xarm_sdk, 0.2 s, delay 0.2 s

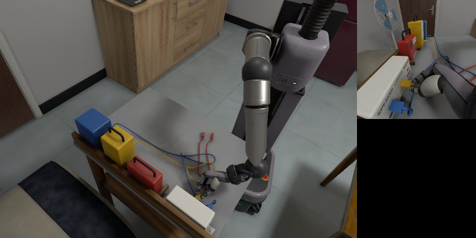R 615 -180 38, 75 -24 -61, -39 -91 -13, 0, tips 9 34 104, 13 50 106, 5 37 61, -8 34 54. Base. Camera 992 -169 788, -65 -20 -73, -36 93 7
arm.set_servo_cartesian([614.9, -179.5, 38.4, -168.3, -51.1, -32.6])
arm.set_gripper_position(0)
arm.move_thumb(9.4, 34.3, 104.1)
arm.move_index(13.1, 49.6, 105.8)
arm.move_middle(5.3, 36.6, 61.2)
arm.move_ring(-8.2, 34.2, 54.0)
base.move(0.0, 0.0, 0.0)

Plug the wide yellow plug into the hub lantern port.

arm.set_servo_cartesian([612.2, -177.7, 38.3, -168.2, -51.3, -32.6])
arm.move_thumb(12.6, 34.7, 103.9)
arm.move_index(13.4, 45.4, 104.7)
arm.move_middle(5.3, 36.5, 61.3)
arm.move_ring(-8.2, 34.2, 53.5)
base.move(0.0, 0.1, 0.0)
